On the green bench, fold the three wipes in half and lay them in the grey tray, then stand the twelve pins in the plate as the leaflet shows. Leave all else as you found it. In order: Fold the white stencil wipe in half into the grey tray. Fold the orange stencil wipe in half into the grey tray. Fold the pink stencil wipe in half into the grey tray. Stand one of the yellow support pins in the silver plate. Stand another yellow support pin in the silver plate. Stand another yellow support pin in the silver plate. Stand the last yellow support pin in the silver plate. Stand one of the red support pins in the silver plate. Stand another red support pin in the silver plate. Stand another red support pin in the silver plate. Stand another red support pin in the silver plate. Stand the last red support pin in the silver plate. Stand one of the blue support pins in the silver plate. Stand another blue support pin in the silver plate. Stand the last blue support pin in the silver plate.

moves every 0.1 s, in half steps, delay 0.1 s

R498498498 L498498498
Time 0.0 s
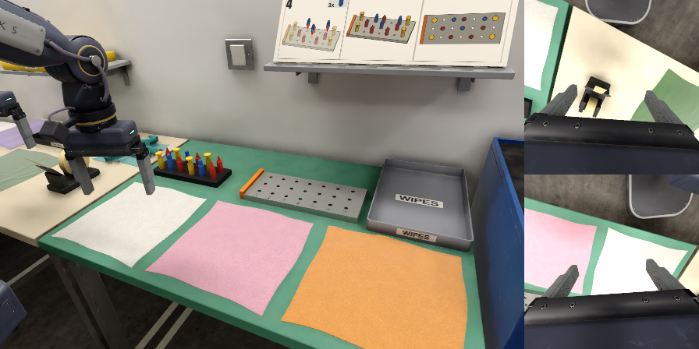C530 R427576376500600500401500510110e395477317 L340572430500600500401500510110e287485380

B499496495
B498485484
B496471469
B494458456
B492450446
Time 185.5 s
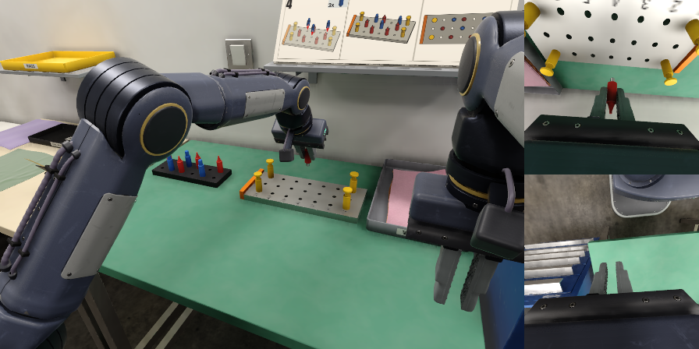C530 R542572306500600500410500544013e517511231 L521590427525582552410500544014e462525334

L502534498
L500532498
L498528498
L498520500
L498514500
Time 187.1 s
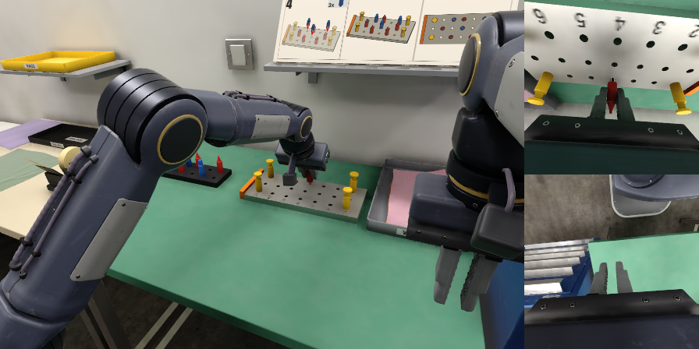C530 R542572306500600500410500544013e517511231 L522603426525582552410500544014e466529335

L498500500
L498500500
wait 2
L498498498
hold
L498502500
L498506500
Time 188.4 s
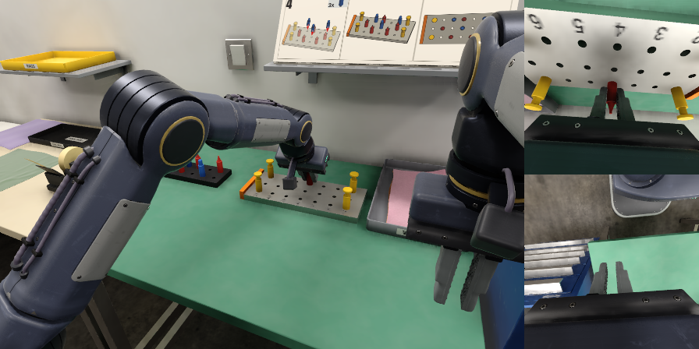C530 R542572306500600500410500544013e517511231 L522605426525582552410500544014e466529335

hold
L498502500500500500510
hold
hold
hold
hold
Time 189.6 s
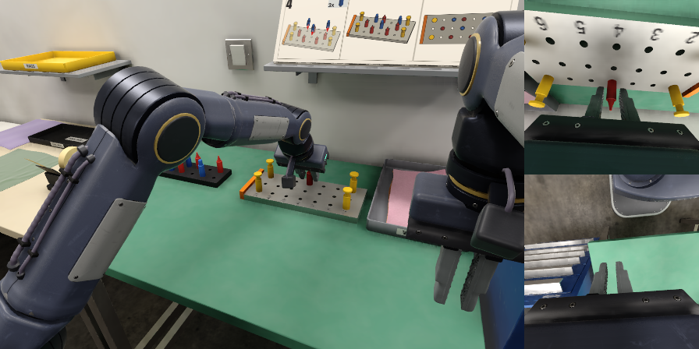C530 R542572306500600500410500544013e517511231 L522603425525582552410500544024e465528334

L485460474
L487460475
L487460477
L481466482
L478476487
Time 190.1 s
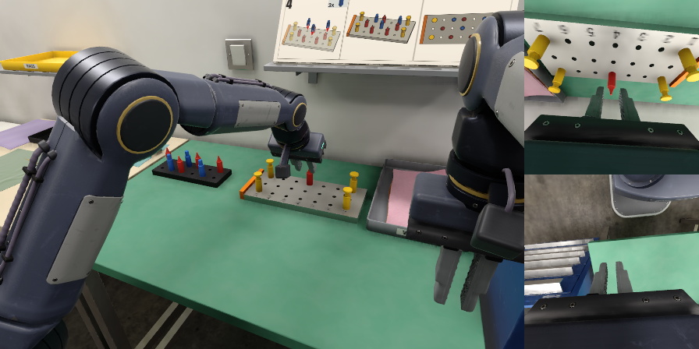C530 R542572306500600500410500544013e517511231 L518593419525582552410500544024e460521327

L472488498
L466496507
L454498515
L443498516
L435498519
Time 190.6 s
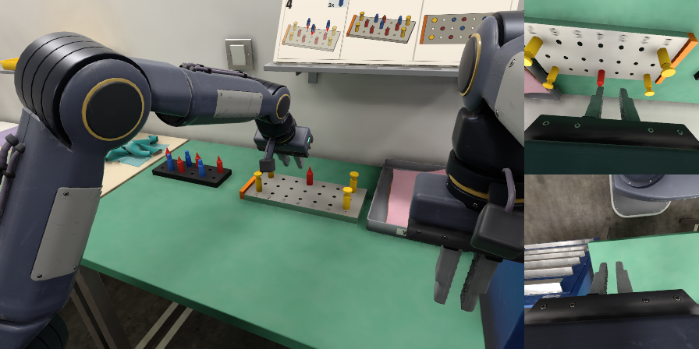C530 R542572306500600500410500544013e517511231 L510589419525582552410500544024e454517327

L428498521e463486509
L422500522
L419500524
L415498525
L408498527
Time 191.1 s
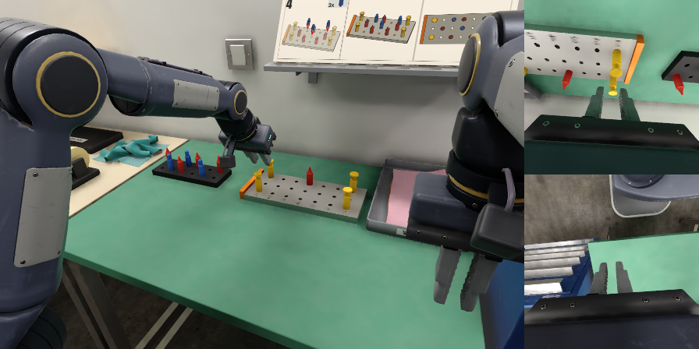C530 R542572306500600500410500544013e517511231 L491590425525582552410500544024e442513330

L406498527
L406498527
L408498527
L411498526
L413500526
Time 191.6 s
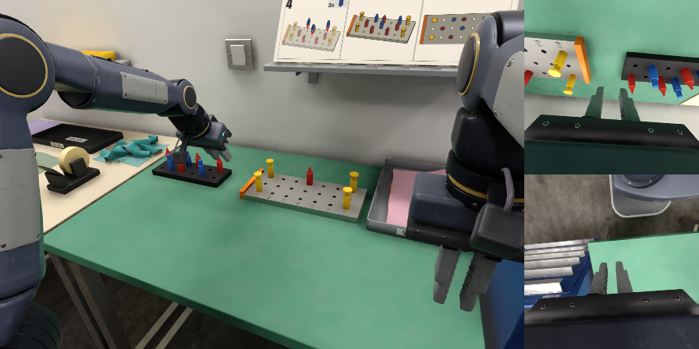C530 R542572306500600500410500544013e517511231 L465589433525582552410500544024e426511335

L415498525
L424498522
L428498521
L435498519
L443498516
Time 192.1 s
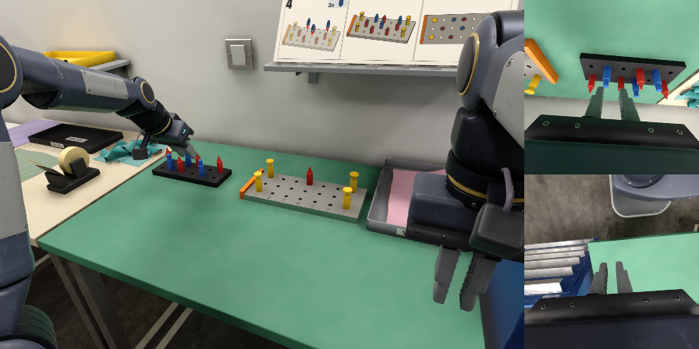C530 R542572306500600500410500544013e517511231 L443590441525582552410500544024e414512339

L452498514
L461500510
L474504509
L487510512
L499520514
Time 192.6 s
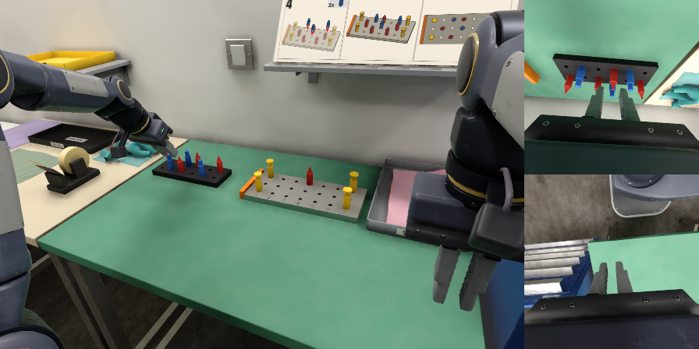C530 R542572306500600500410500544013e517511232 L431590445525582552410500544024e410514342

L507528516
L508528518
L509528516
L507526516e517514524
L509526514
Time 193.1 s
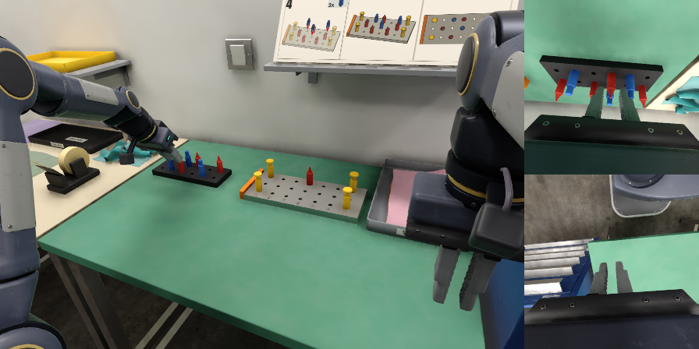C530 R542572306500600500410500544013e517511231 L433598450525582551410500544024e412517348

L508520512
L504514509
L503510507
L501506504
L500502500
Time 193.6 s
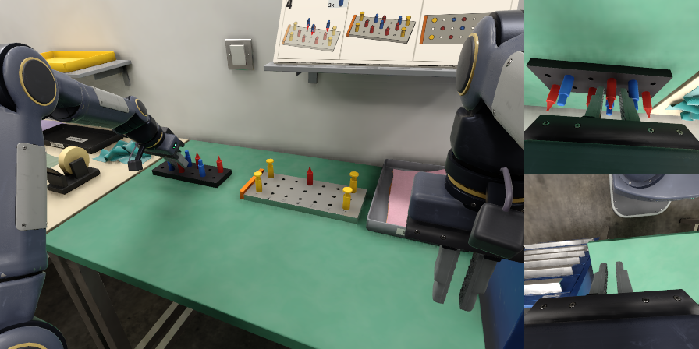C530 R542572306500600500410500544013e517511231 L434603453525582552410500544024e415520353

hold
hold
L500498498
hold
hold
L500498498
hold
L500498498
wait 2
L500498498500500500476
hold
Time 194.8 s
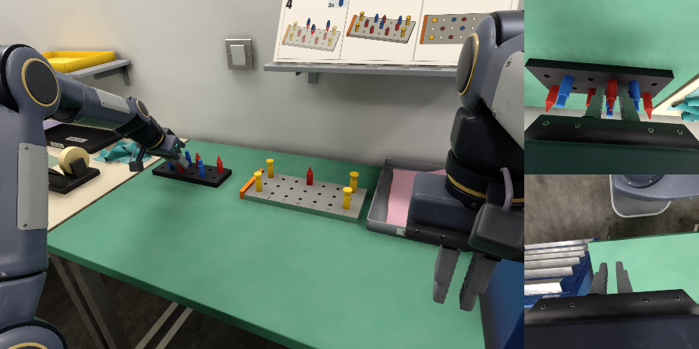C530 R542572306500600500410500544013e517511231 L435604453525582552410500544024e415520353

hold
hold
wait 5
L498496498
L498492498
L500490498
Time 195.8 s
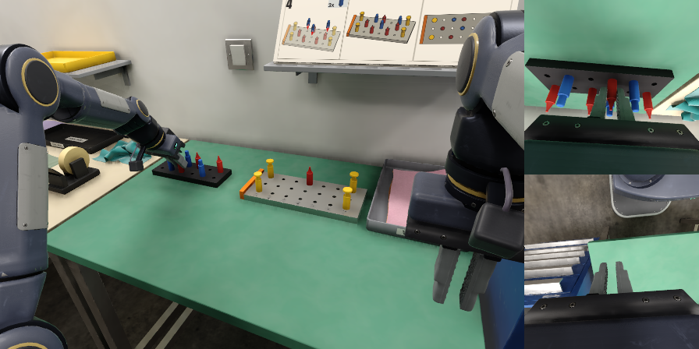C530 R542572306500600500410500544013e517511231 L435603453525582551410500544014e415520353

L500486498
L498480498
L498476498
L500472500
L500466500
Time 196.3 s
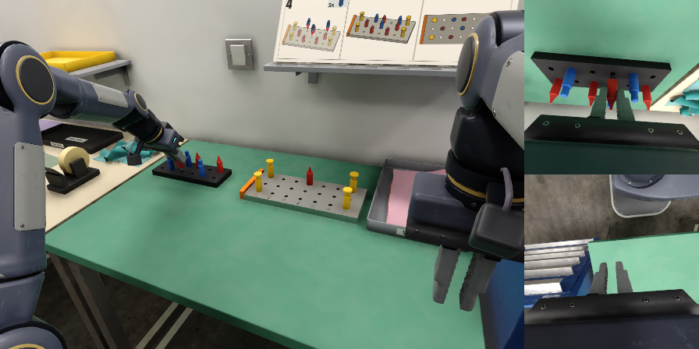C530 R542572306500600500410500544013e517511231 L435599453525582552410500544014e415519351

L503462497
L503458497
L505458497
L507464495
L510474494
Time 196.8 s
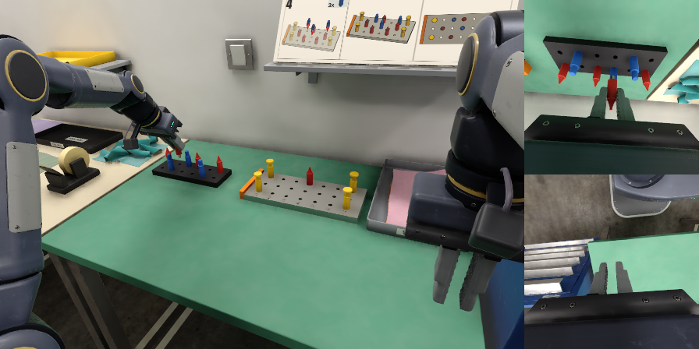C530 R542572306500600500410500544013e517511231 L436588453525582552410500544014e415517348

L514486493
L521496490
L532500486
L543498481
L554498477
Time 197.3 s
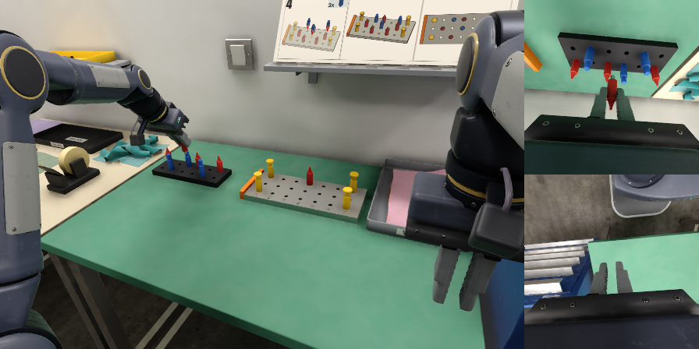C530 R542572306500600500410500544013e517511231 L442586451525582552410500544014e417516346

L561498474
L570500470
L572500468
L579498468e545496481
L581498466
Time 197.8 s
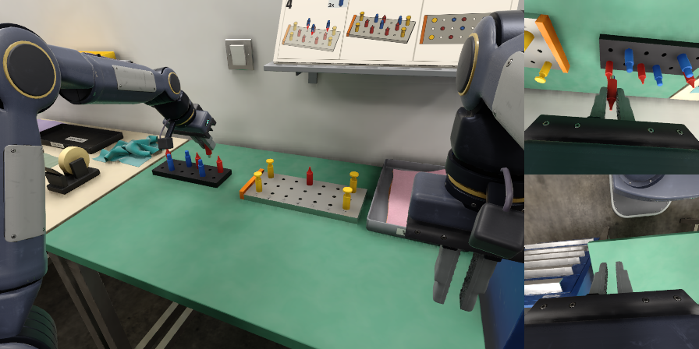C530 R542572306500600500410500544013e517511231 L460586443525582552410500544014e424514342

L581498466
L579498468
L574498469
L574500469
L568498470
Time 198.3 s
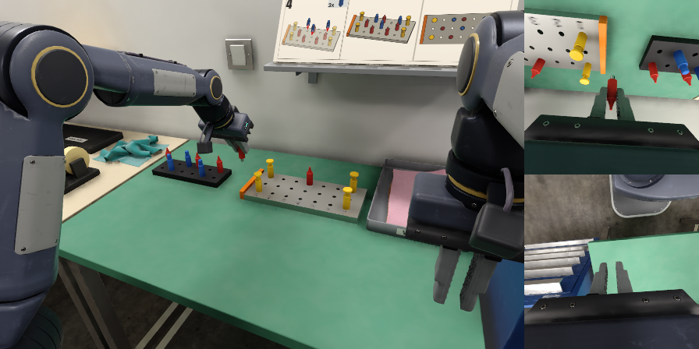C530 R542572306500600500410500544013e517511231 L483586434525582552410500544014e437514336

L561498472
L554498477
L547498481
L536498485
L525500487
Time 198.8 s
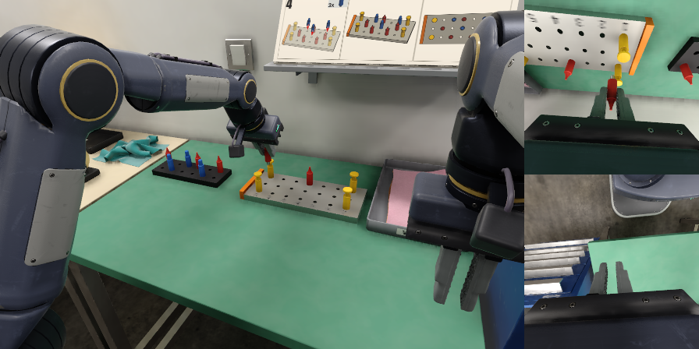C530 R542572306500600500410500544013e517511231 L498586428525582552410500544014e446516332

L514508491
L507516495
L505526497
L505532497
L503534497
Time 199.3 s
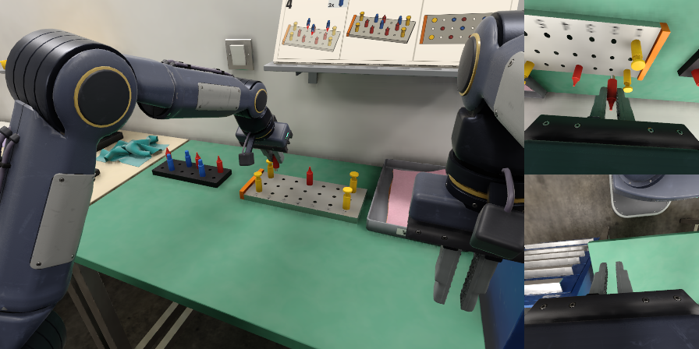C530 R542572306500600500410500544013e517511231 L502591426525582552410500544014e449517332

L501532496
L500528498
L498522500
L498516498
L498510498
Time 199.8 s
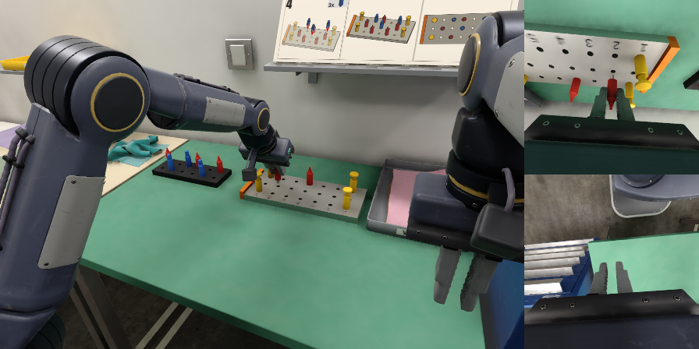C530 R542572306500600500410500544013e517511231 L502599426525582552410500544014e452519333

L498506500
hold
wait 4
L496498499
hold
hold
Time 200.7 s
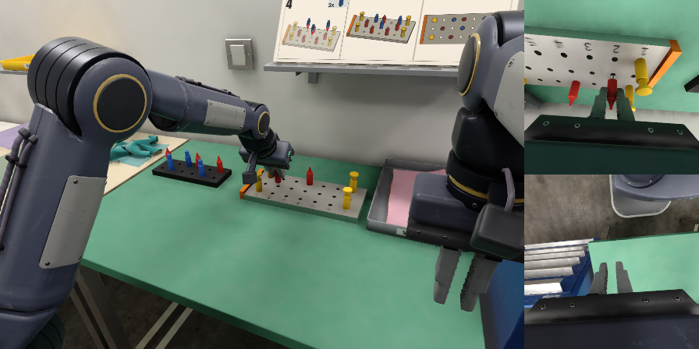C530 R542572306500600500410500544013e517511231 L502600426525582552410500544014e452519334

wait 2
L498500498
L500502498
L500504500
L498506500
L498506500
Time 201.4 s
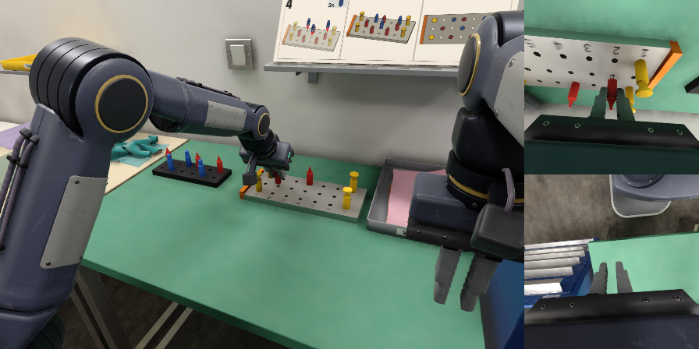C530 R542572306500600500410500544013e517511231 L502601426525582552410500544014e452520334

L498504498
L498502498
hold
hold
L498502500
L498504500
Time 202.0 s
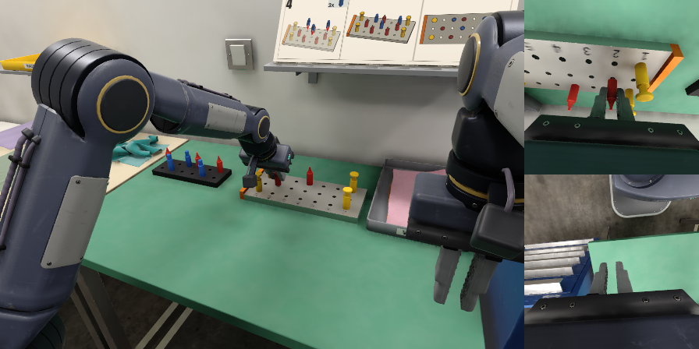C530 R542572306500600500410500544013e517511231 L502602426525582552410500544014e453520334

L498506500
L498506498
hold
hold
hold
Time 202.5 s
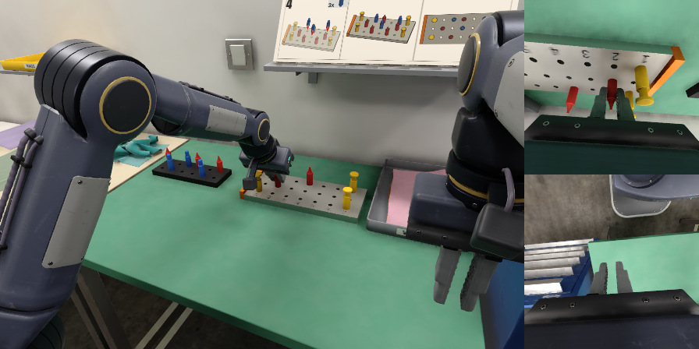C530 R542572306500600500410500544013e517511231 L502603426525582552410500544014e453520335

L498498498500500500510
L498498498500500500508
hold
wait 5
L497492497
L495486493
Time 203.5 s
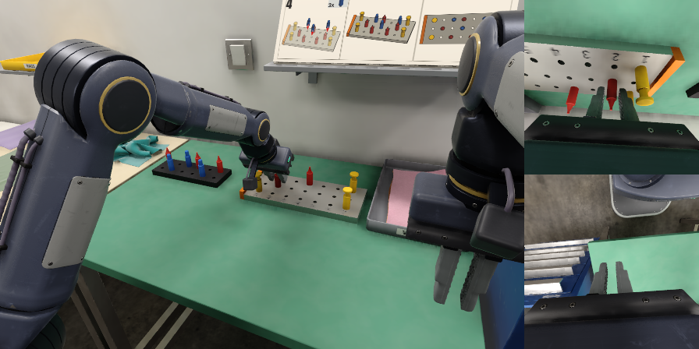C530 R542572306500600500410500544013e517511231 L502603426525582552410500544022e453520335

L492480488e497492483
L491476484
L490470479
L487466477
L489464477
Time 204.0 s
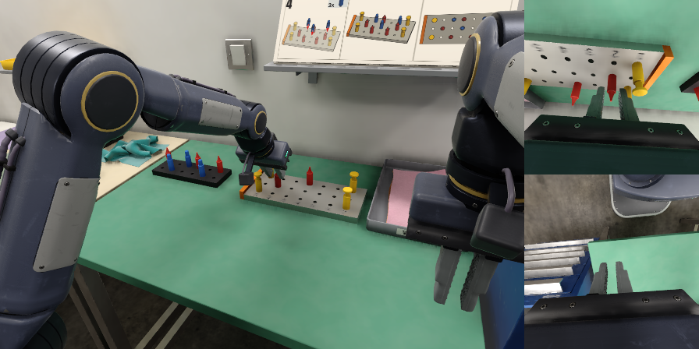C530 R542572306500600500410500544013e517511231 L501598423525582552410500544022e451517330

L488466479
L485472484
L481480494
L474488507
L464494517
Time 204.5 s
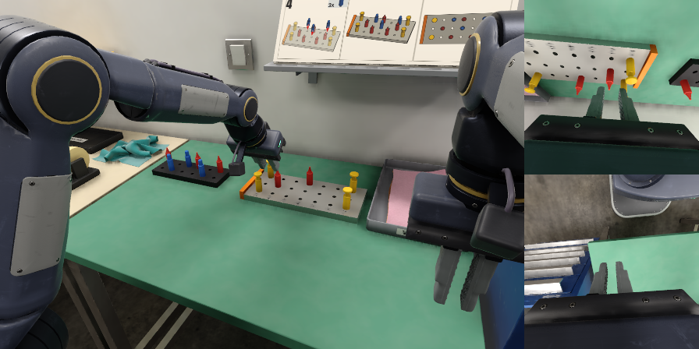C530 R542572306500600500410500544013e517511232 L497590418525582552410500544022e445513325

L454498525
L442500531500500500503
L433500537
L428498540
L428498540
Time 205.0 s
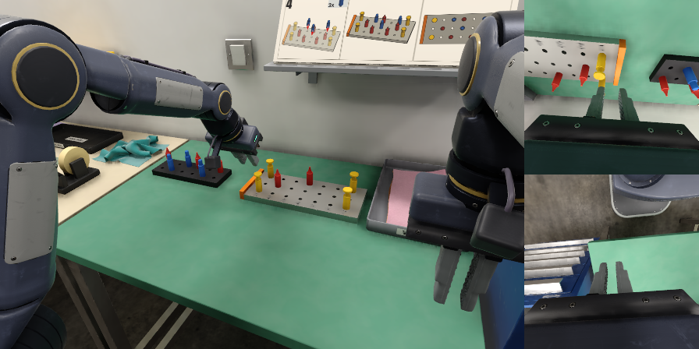C530 R542572306500600500410500544013e517511231 L483590426525582552410500544022e437512330

L428498540
L430498538
L440498534
L451498526
L461500520
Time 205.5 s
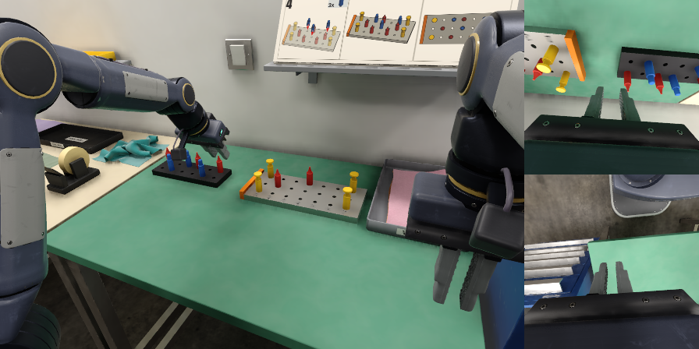C530 R542572306500600500410500544013e517511231 L465590437525582552410500544025e427513338

L476504517
L488510516
L499520516
L504526517
L508530518
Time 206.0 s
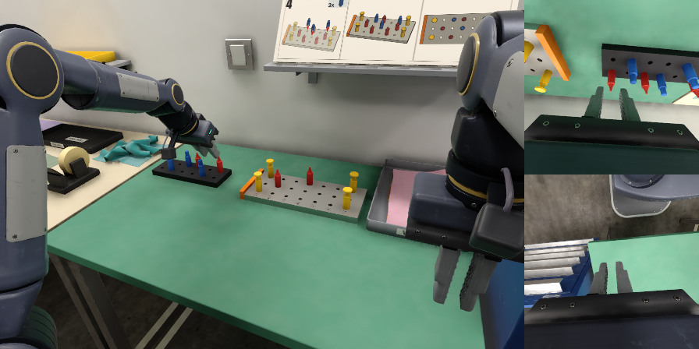C530 R542572306500600500410500544013e517511231 L459592443525582552410500544025e425515343

L508528518
L509528516
L507526514
L505520513
L504516509
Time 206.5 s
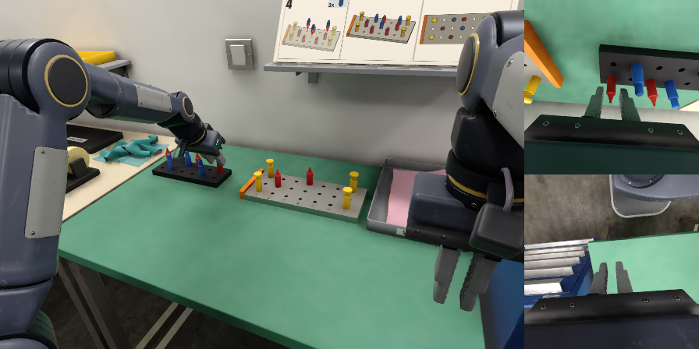C530 R542572306500600500410500544013e517511231 L462601448525582552410500544025e429519349

L503510505
L502504502
hold
L500500500
hold
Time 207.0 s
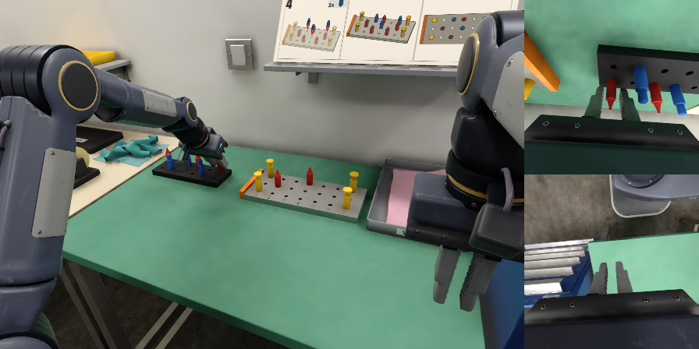C530 R542572306500600500410500544013e517511231 L463603450525582552410500544025e430521351

hold
L498498498500500500475
hold
hold
hold
hold
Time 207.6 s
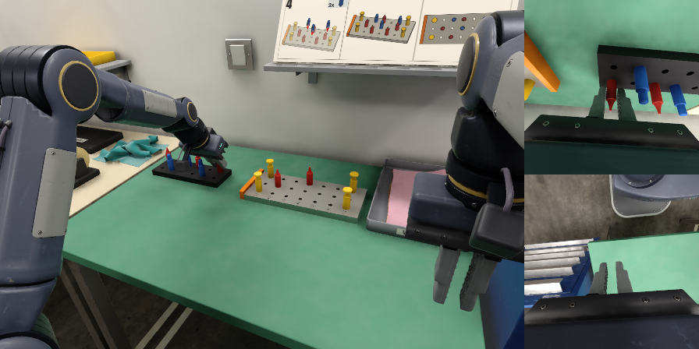C530 R542572306500600500410500544013e517511231 L463604450525582552410500544015e430521352

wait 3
L498496500
L498494500
L498492500
L498490498
L498486498e508496493
